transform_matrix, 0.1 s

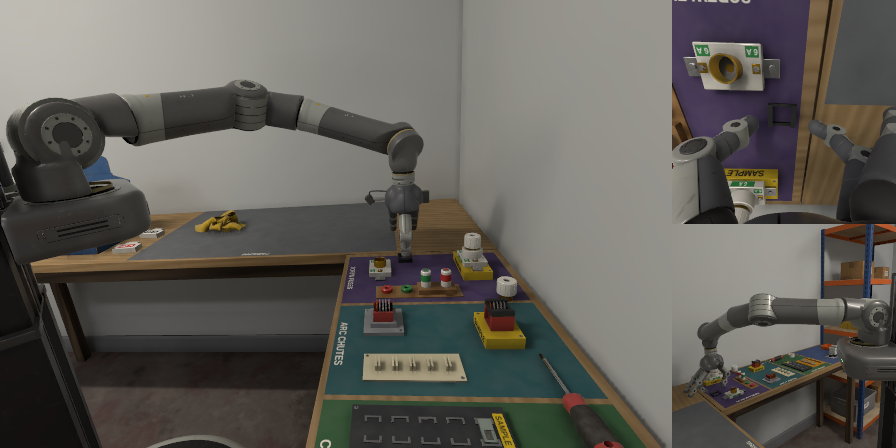R 751 -153 41, 0 0 -100, 70 72 0, 67, tips 0 -47 173, 30 124 157, 0 43 174, -30 124 157. Base. Camera 71 -812 414, 54 78 -30, 80 -59 -8
matrix: -0.718 0.696 0.003 0.751 0.696 0.718 0.004 -0.153 0.001 0.005 -1.000 0.041; gripper: 0.067; thumb: 0.000 -0.047 0.173; index: 0.030 0.124 0.157; middle: 0.000 0.043 0.174; ring: -0.030 0.124 0.157
base: 0.000 0.000 0.000

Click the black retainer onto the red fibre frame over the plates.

matrix: -0.718 0.696 0.003 0.752 0.696 0.718 0.004 -0.153 0.000 0.005 -1.000 0.038; gripper: 0.064; thumb: 0.000 -0.044 0.169; index: 0.030 0.125 0.157; middle: 0.000 0.041 0.170; ring: -0.030 0.125 0.157
